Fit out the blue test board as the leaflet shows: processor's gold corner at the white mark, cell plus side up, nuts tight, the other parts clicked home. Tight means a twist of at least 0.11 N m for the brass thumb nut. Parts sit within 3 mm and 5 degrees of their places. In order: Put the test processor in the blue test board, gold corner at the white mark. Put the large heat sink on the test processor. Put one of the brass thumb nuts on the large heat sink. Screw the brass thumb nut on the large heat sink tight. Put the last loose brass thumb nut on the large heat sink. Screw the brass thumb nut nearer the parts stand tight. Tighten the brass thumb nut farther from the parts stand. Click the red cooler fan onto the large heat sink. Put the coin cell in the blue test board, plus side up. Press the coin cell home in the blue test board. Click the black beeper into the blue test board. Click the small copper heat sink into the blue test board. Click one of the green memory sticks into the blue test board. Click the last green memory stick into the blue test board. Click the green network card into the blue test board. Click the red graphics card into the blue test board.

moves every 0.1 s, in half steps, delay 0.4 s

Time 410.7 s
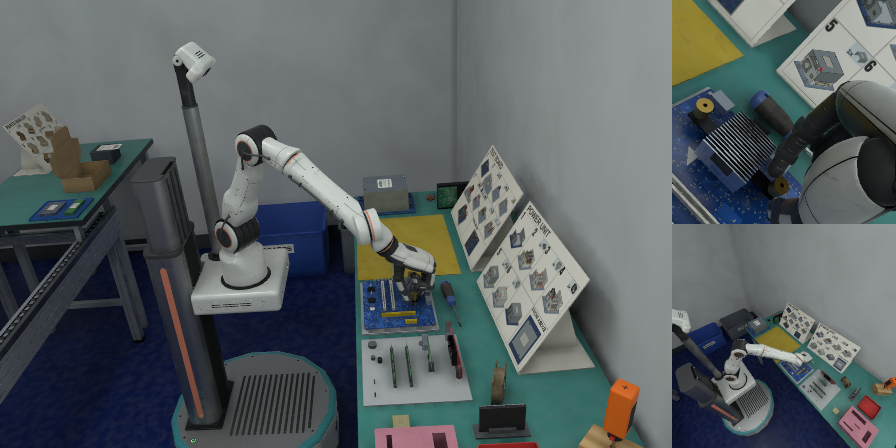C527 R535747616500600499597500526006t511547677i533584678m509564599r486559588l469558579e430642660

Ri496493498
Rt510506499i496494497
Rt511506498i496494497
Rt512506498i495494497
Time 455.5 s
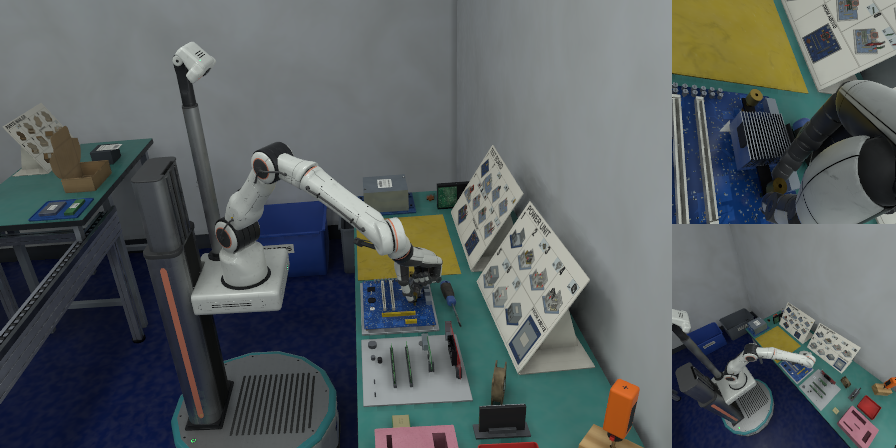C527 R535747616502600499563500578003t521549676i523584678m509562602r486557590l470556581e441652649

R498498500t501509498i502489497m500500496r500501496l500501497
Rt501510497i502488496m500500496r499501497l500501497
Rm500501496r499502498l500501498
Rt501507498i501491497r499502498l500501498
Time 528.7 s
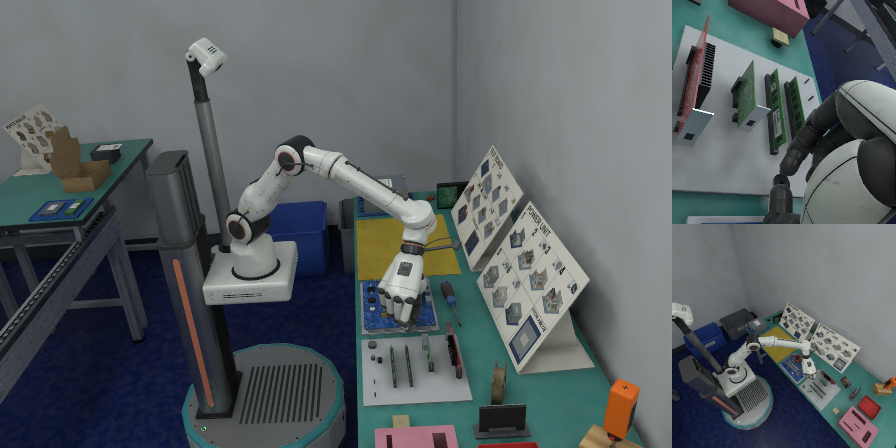C527 R527751585499600497456497410003t525549655i525583657m509563595r486558585l470557577e455653669

R446502563500484502500r500501497l500501498
R463502574500486502500m500500498l500501498
R479502580500490500500m500501498r500501498
R489504580502492500500
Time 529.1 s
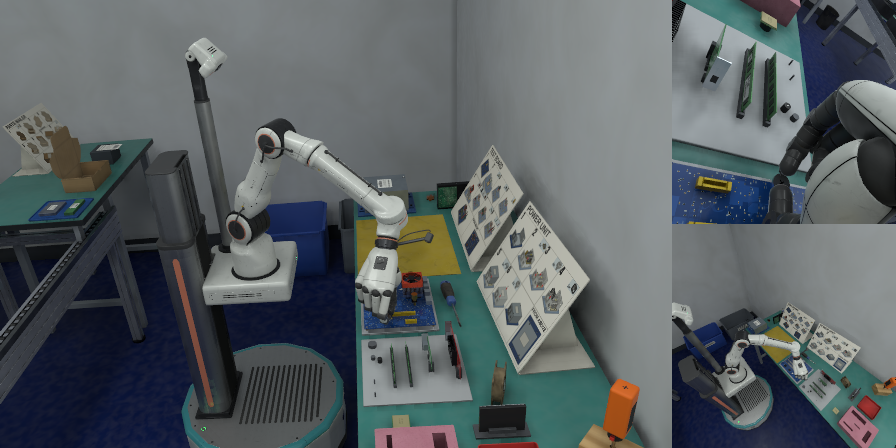C527 R513752595500600496465497406003t525549655i526583657m509563596r486559585l470557577e440642677

R497504570502496502500
R500506555
R500512537502500502500
R499514523
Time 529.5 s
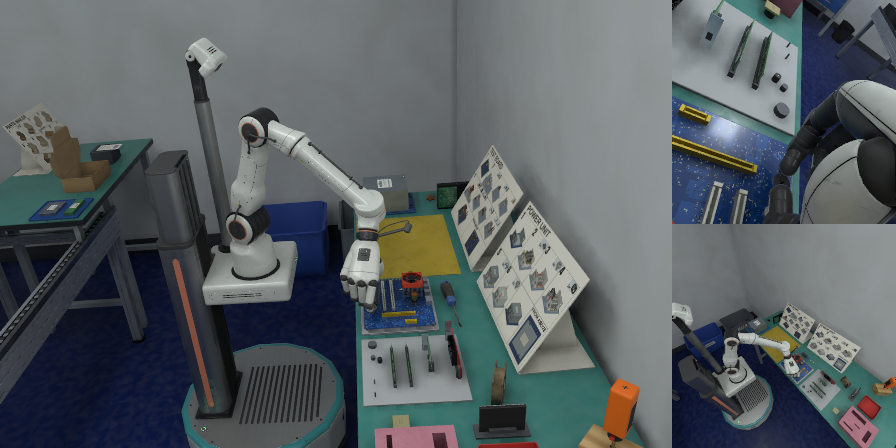C527 R504753611500600496476496403003t525549655i526583657m509563592r486560582l469559575e428636686

R501510512i500496499
R501502504t500503499i500497499m500499502r500500501l501499501
Rm500499503r500499502l501499502
Rm500499503r500499503l501499502
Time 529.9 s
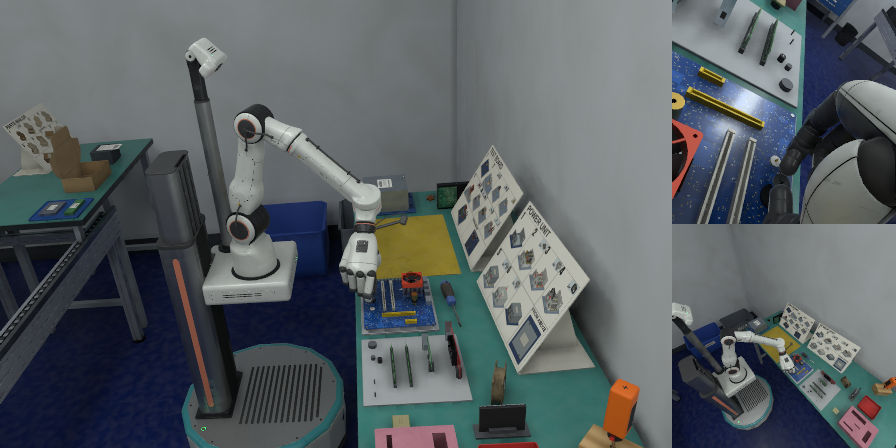C527 R503755623500600495478496403003t525549655i526583657m509564592r486560582l469559574e425635690

Rm500500503l501499502
hold
R500500500
hold
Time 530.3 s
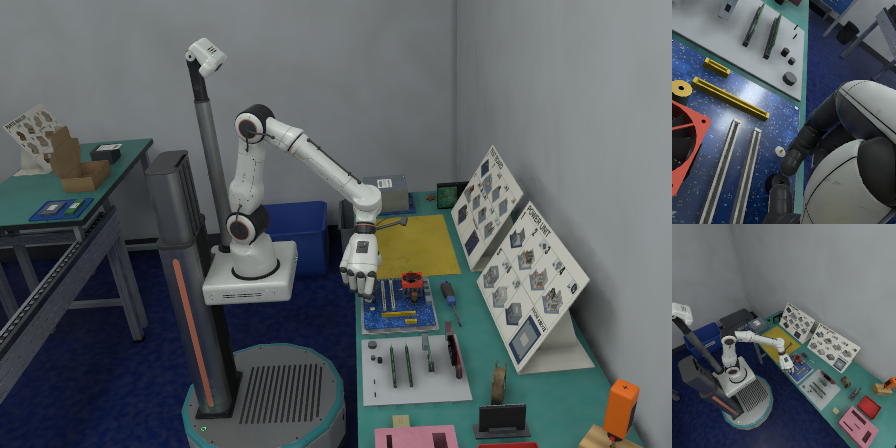C527 R503756625500600496478496403003t525549655i525583657m509563593r486560583l469558575e426635690

R500500498
hold
hold
hold
hold
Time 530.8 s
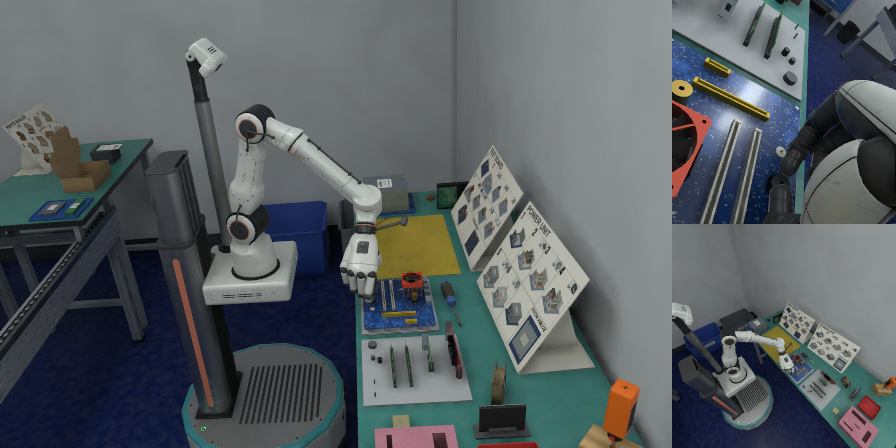C527 R504756625500600497478496403003t525549655i525583657m509563596r486559585l470557577e426635690

R498502502
R498504502
R498504500
R498504500
R498504500
R500504500
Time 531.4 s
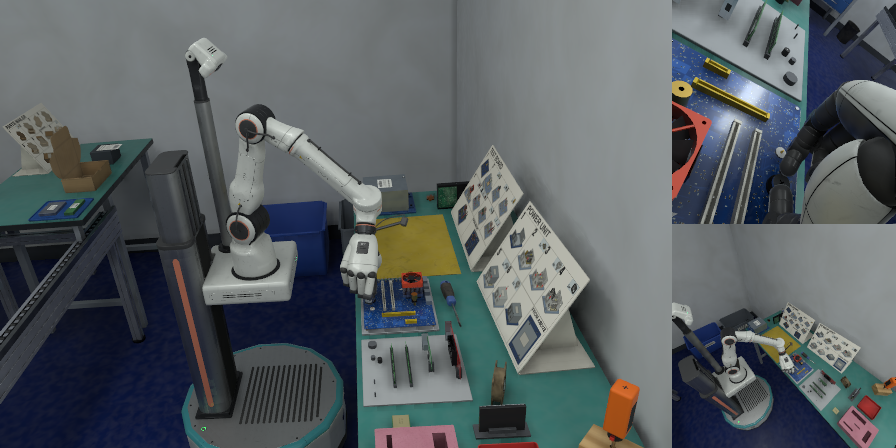C527 R504756625500600497478497403003t525549655i525583657m509563596r486559585l470557577e426635690

R498504500
R498498500
hold
hold
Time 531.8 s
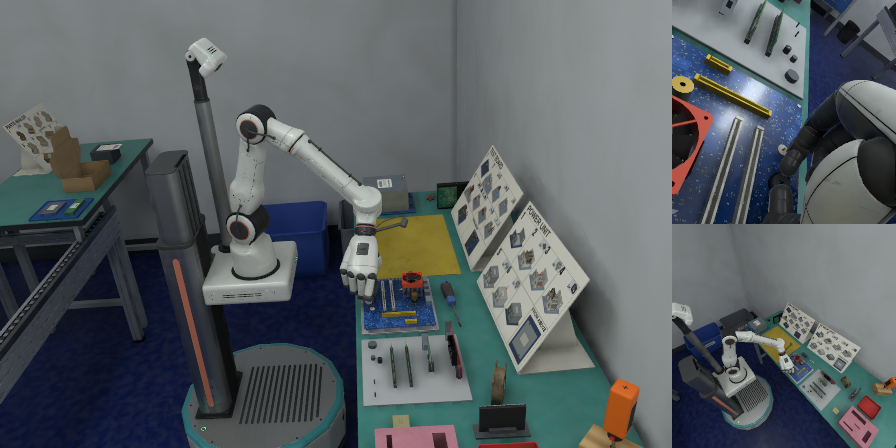C527 R503757625500600496478496403003t525549655i525583657m509563596r486559585l470557577e427636690

hold
hold
hold
hold
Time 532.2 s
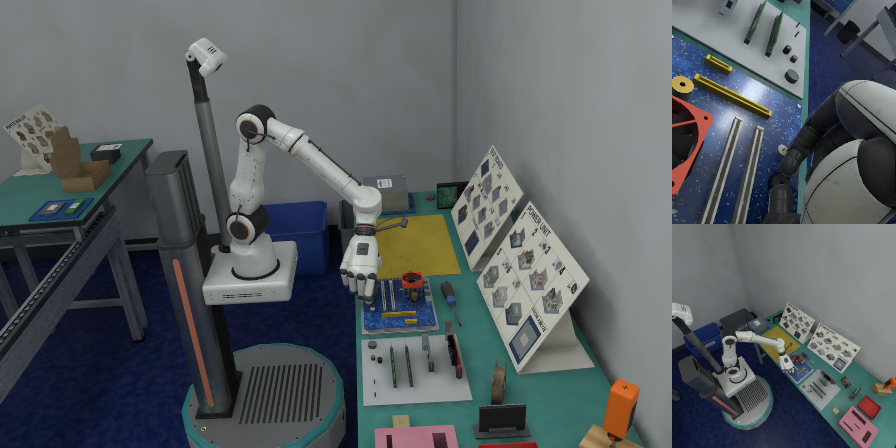C527 R503757625500600496478496403003t525549655i525583657m509563596r486559585l470557577e427636690

R500500500
R500502498
R500504498
R498504500
R498498500
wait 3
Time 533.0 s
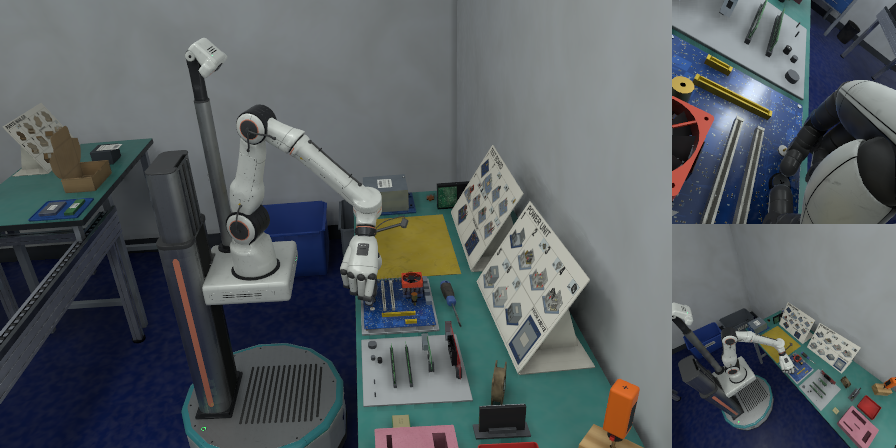C527 R504758624500600496478496403003t524549655i526583657m509563596r486559585l470557577e427636690

hold
hold
R500500500
hold
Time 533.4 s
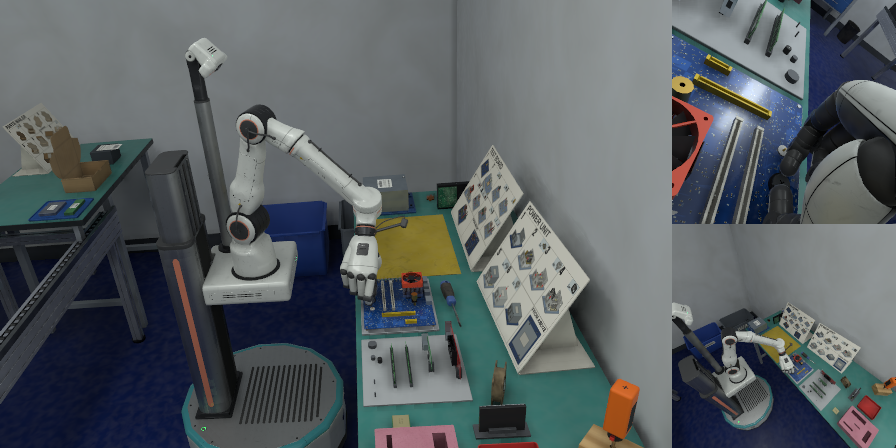C527 R503757624500600496478496403003t524549655i525583657m509563596r486559585l470557577e427636690

R498502500
R498504500
R498498500
hold
R500500500
hold
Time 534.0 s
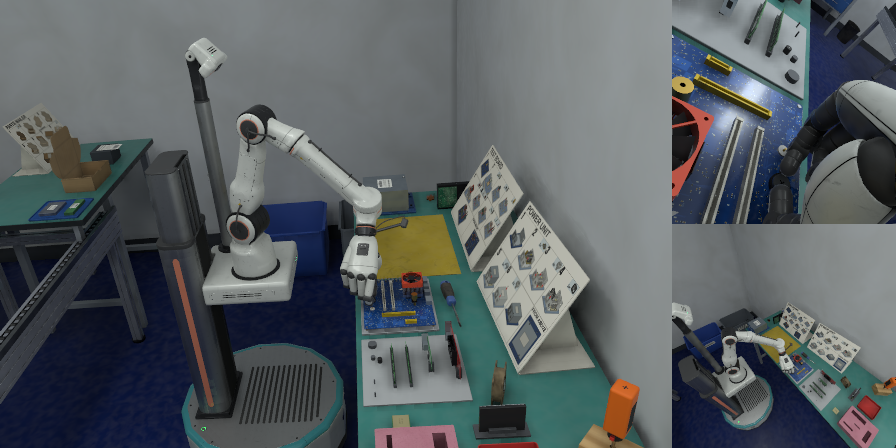C527 R504758624500600496478496403003t524549655i525583657m509563596r486559585l470557577e427636690

hold
hold
Rr500500501
Rt500501500i500499500
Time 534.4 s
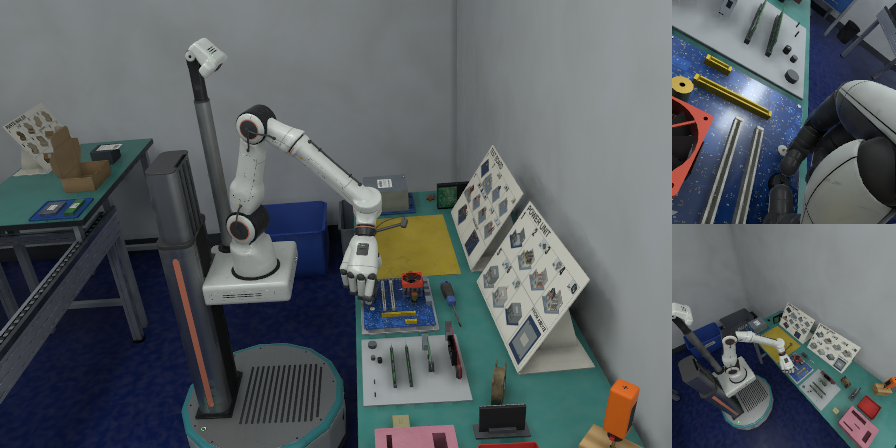C527 R503758624500600496478496403003t524549655i525583657m509563596r486559585l470557577e427636690

Rt500499500i500501500r500500499
Rr500500499
Rt500498500i500502500
Rt500497500i499503500
Rt500496500i499503500
Ri500502500
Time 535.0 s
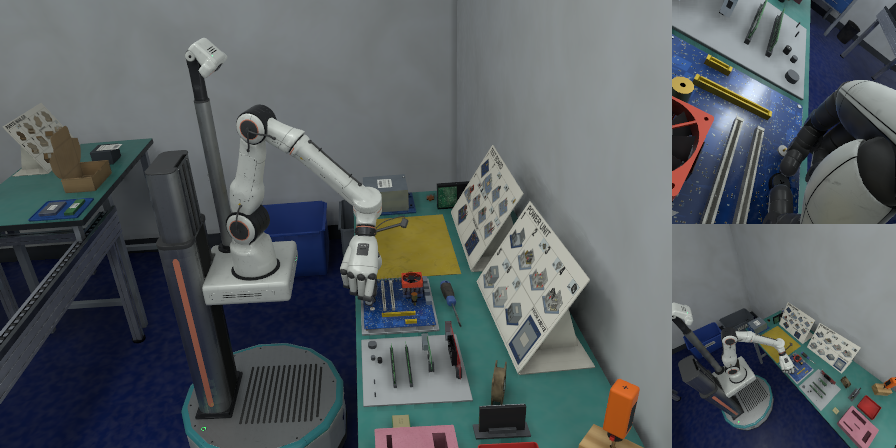C527 R504758624500600496478496403003t524549655i525583657m509563596r486559586l470557577e427636690

Ri500501500r500500501
R498496500t500501500i500501500m500500503r500499503l500499502
R498492500m500499507r500499506l500498504
R498488500m499499507r499499506l501498504
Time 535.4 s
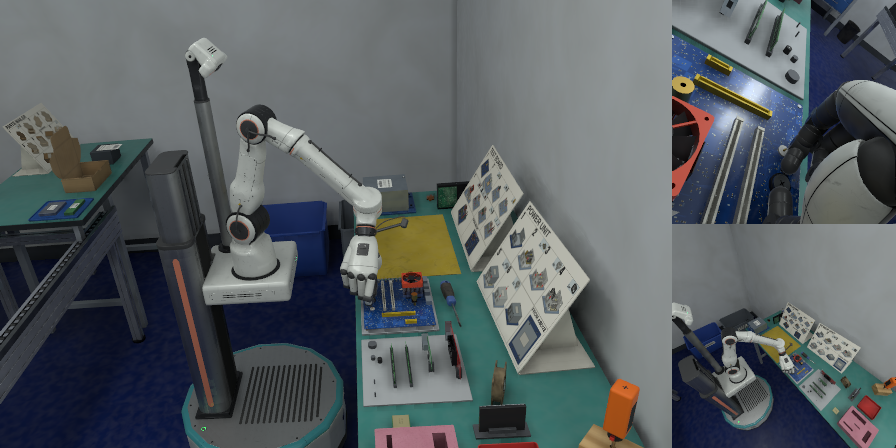C527 R504758624500600496478496403008t524546655i525586657m509563596r486559585l470557577e427636690

R500488500r499500503l500500502
R500492500m500500503r500500503l500500502
Rl500500502
Rl501500502
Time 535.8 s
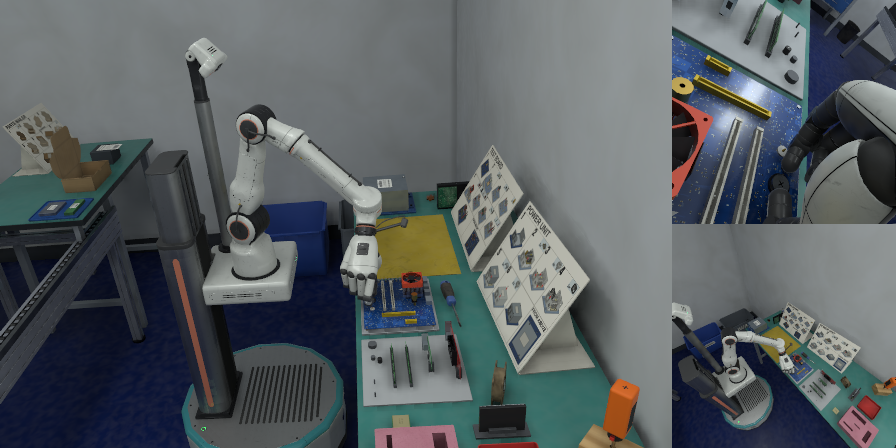C527 R503757624500600496478496403009t524545655i525588657m509562600r486558588l470556580e427636690

hold
Rt500501500i500498500
R498500500t500505500i501494500
R497500503
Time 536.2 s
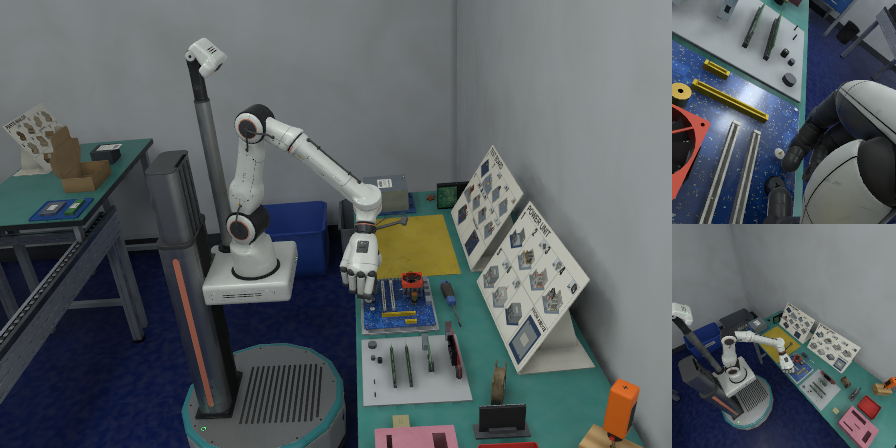C527 R504755624500600496478496403008t524546655i525588657m509561605r486558594l470555584e426635690

R497500503t500504500i501494500
Rt500503500i500494500
Ri500494500
Rt500503500i501494500
Rt500504500
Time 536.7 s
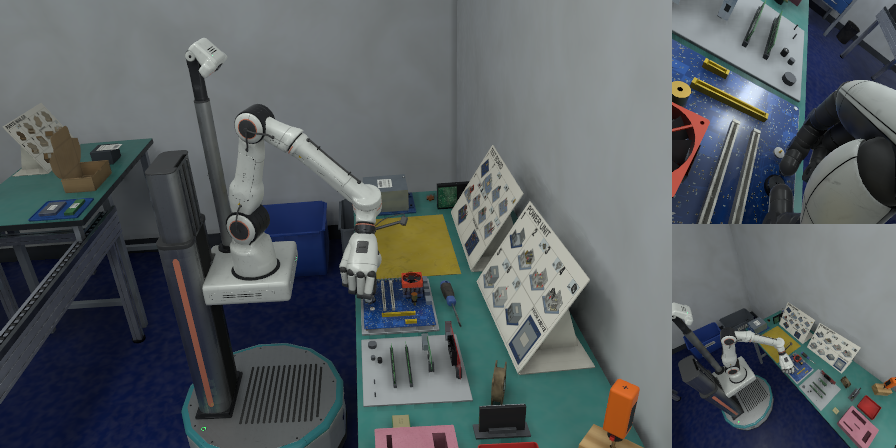C527 R503756625500600497478496403001t524550655i526583657m509561605r486558594l470555584e426635690

Rt500504500i500497499
Rt500504499
R498500500t500501499
R498504500t500505497i501494497m500500498r500500498l500501499
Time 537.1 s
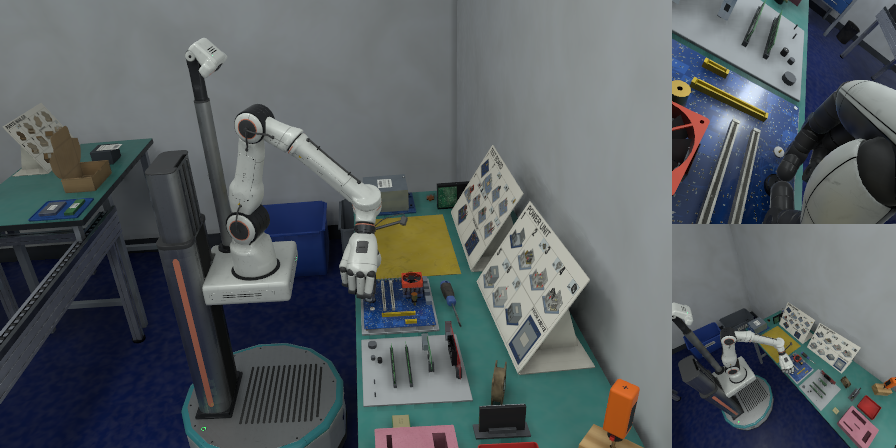C527 R503756625500600496478496403000t524553655i527576658m509561605r486558594l470555584e426635690

R500506500t502511494i503487493m500500496r500500496l500501497
R500504500t503518490i504482488m500500495r500500496l501501496
R498504500t503519490i502483488m500500495r500500496l501501496
R498504500m500500495r500500496l501501497
R498506500m500500496r500500496l500501497
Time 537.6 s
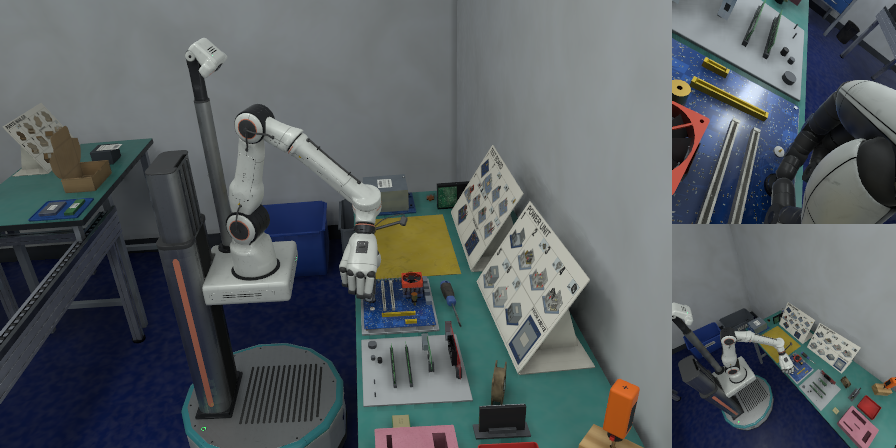C527 R503756625500600496478496403000t524556654i527574657m509561605r486558593l470555584e426635690

R498506500m500500496r499501496l500501497
Rm500500496r499501496l500501497
Rm500500496r500501496l500501497
Rm500501496r500501496l500501497
